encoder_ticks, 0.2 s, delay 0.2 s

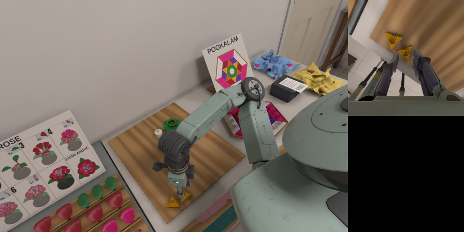R joints 28 112 -61 135 -54 94 60, 412 211 68, 0 -1 -100, 80 -60 0, 36. Torso joints 462. Base. Camera 66 314 761, 69 -23 -68, -41 -90 -12
2370,3326,1359,3580,1438,3113,2734,36,462,0,0,2048

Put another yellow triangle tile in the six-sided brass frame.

2365,3309,1362,3584,1428,3121,2742,36,461,0,0,2048
